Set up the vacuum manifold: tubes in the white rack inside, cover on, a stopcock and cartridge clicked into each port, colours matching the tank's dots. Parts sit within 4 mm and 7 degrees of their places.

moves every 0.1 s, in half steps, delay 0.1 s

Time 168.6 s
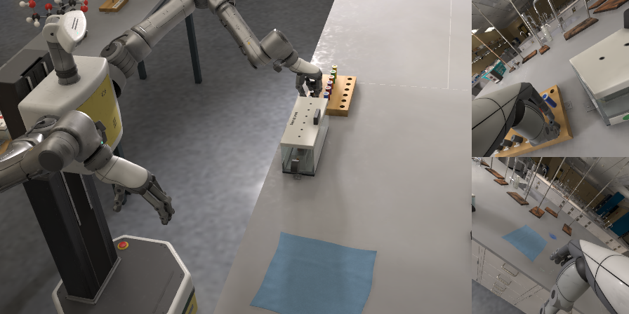C538 R429724496500600500596500472104t509490633i525612635m507613635r489613631e326710501 L538786692500600500400500506004t516464634i517435636m507453580r489457571e450706752

Lt500498499i500503499
Lt500492497i501508497m500500498r500500499
Lt501486495i502514495m500500496r500500497
Lt501484494i502515494
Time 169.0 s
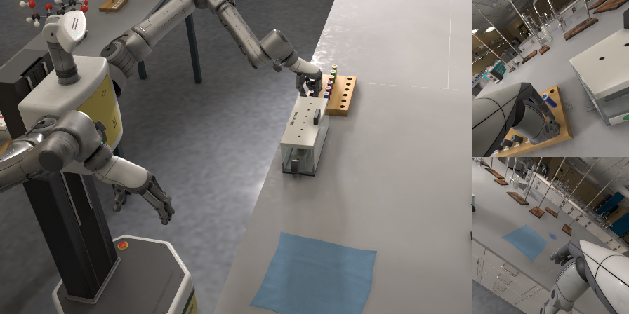C538 R428724496500600500596500472104t509490633i525612635m507613635r489613631e326710501 L538786692500600500400500506002t516463634i517437635m507453579r489457570e450706752

Lt501484495m500500497r500500497
L498496502t502480493i504519492m500500497r500500497
L496482502t503469486i506530485m500500497r500500497
L496462500t504463482i507535481m500500497r500499497
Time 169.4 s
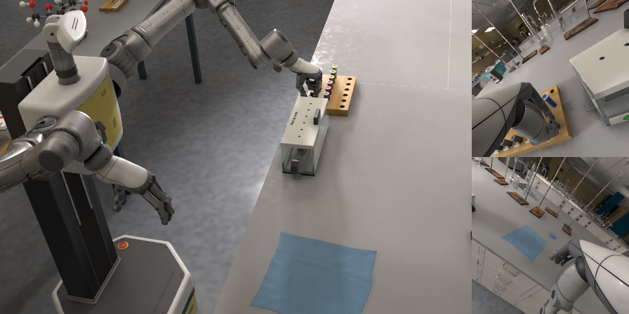C538 R429724496500600500596500472104t509490633i525612635m507613635r489613631e326710501 L538786692500600500400500506000t517462634i518438635m507453575r489456566e449705753

L497436492t504463482i506536480m500500497r500499497e493468485
L494418479t504464482m500500497r500499497
L490408461t504463481m500500497r500499497
L488410446500498502500t504463481m500500497
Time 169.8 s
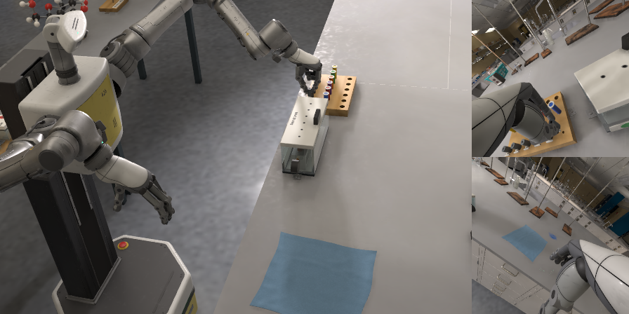C538 R428724496500600500596500472104t509490633i525612635m507613635r489613631e326710501 L537772689500600500400500506000t517461634i517438635m507453572r489455563e447698750

L487418434t504464482m500500497r500499498
L486426426t504464482m500499498r500499499e508460443
L482436418502498500500t504464482m500499498r500499499e511462437
L481442412t504464482e513466431
